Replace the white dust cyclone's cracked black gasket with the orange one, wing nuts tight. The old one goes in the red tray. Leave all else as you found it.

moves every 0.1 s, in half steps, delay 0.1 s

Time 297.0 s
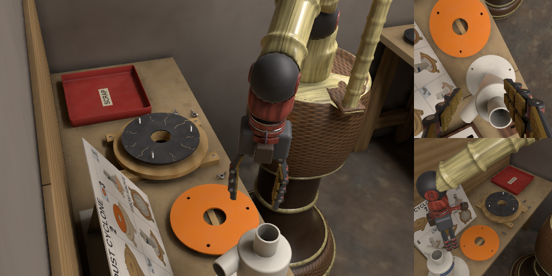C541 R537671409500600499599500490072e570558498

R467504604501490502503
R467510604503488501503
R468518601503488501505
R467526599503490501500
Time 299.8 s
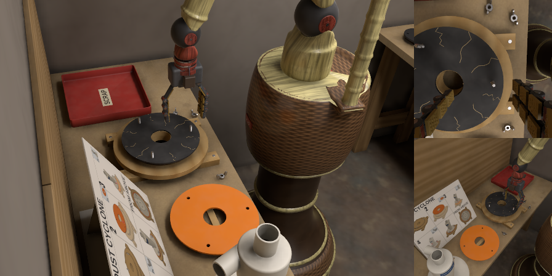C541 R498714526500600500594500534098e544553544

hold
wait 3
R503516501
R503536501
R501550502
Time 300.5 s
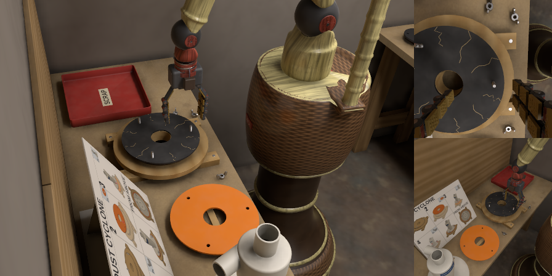C541 R498717526500600500594500534098e543554543

R501550502
R501538502
R504522502
R504514502
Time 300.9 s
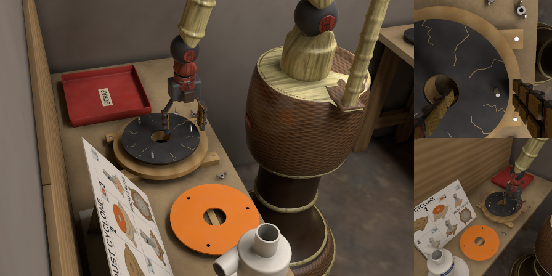C541 R497727525500600500594499534098e535560540

R504512502
R501508502
hold
hold
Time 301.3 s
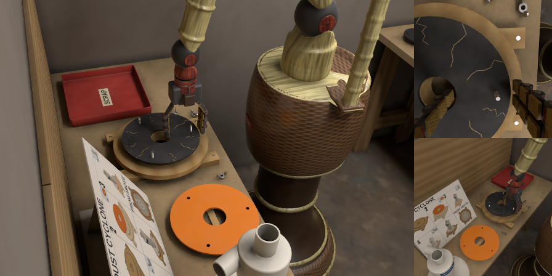C541 R498730525500600500594500534098e533563539

R501496502498500501460
R501496502498500501460
R502496503500500500460
hold
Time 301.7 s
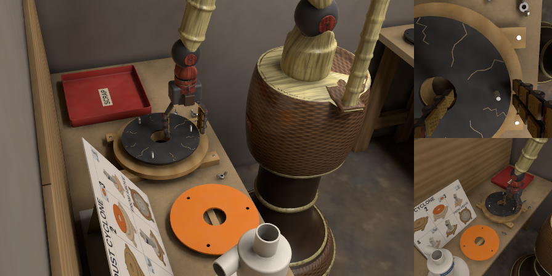C541 R498730525500600500594500534098e533563539

R501498502500500500460
R501498502500500500460
R501498502500500500490
R501498502500500500490
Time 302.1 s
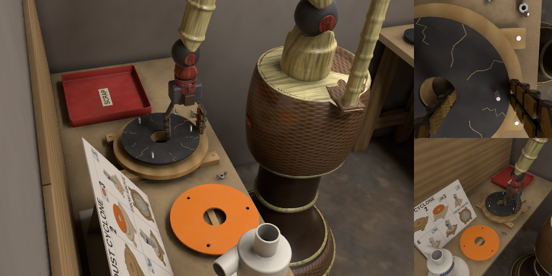C541 R498729525500600500594500534091e533563539

R501498502500500500490
hold
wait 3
R501486502
R501476502
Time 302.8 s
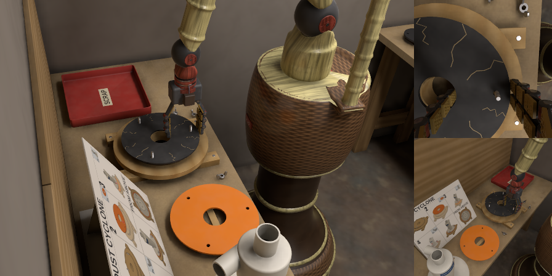C541 R498729525500600500594500534091e533563539

R501468502
R502466503
R502464503
R496460505498502501500
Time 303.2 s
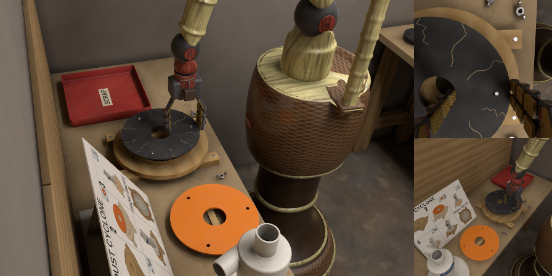C541 R498724525500600500594500534091e537559541

R476466523500510500500
R455478546500518500500
R435490564498524501500
R429496573501528502500
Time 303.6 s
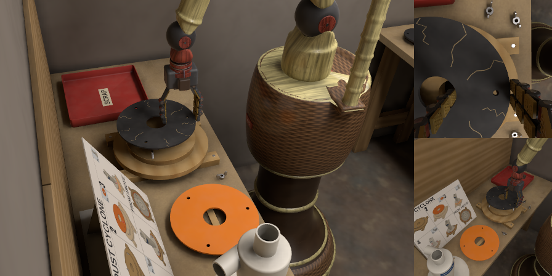C541 R493718530501600500596499527091e539556545

R427500574501530502500
R426500572502530503500
R426500572502530503500
R427500574502528503500
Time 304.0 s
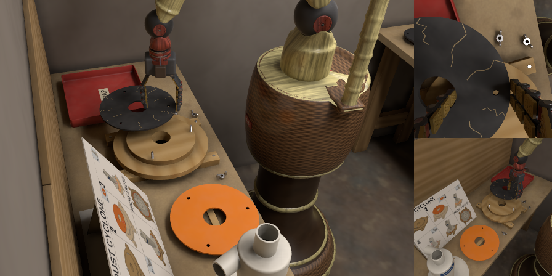C541 R476719546501600499600499506091e530560554

R427502574501528502500
R427502574501530502500
R426500572502530503500
R428500571502528503500
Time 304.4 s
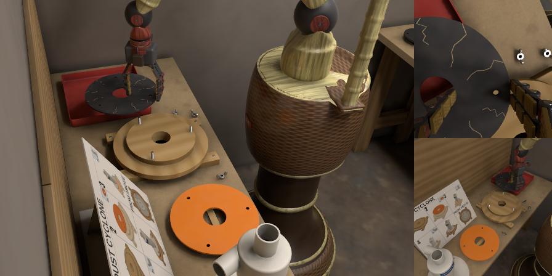C541 R460720561501600499599498483091e521565562

R428502571502528503500
R432508566502528503500
R448524550502520503500
R468540532502512503500
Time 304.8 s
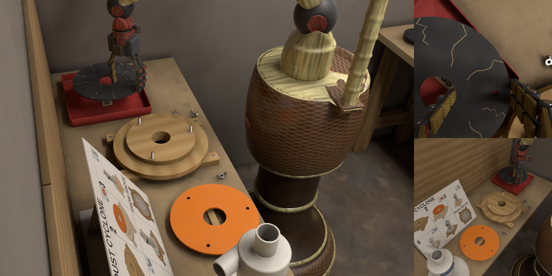C541 R444721577501600499593499462091e513573571

R486544515502506503500
R498534501
R502516496
hold
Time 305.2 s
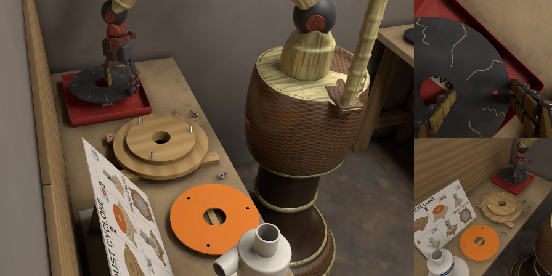C541 R439731582500600499590499457091e507581573

hold
hold
hold
R502496496
hold
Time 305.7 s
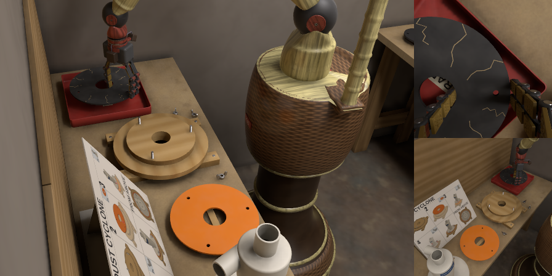C541 R440731582500600499590500457091e507581573

R502496496
hold
hold
hold
R503510498
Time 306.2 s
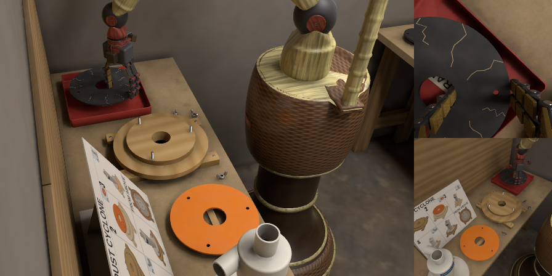C541 R440732581500600499590500457091e507581573

R503528498
R503538501
R502538499
R502530499
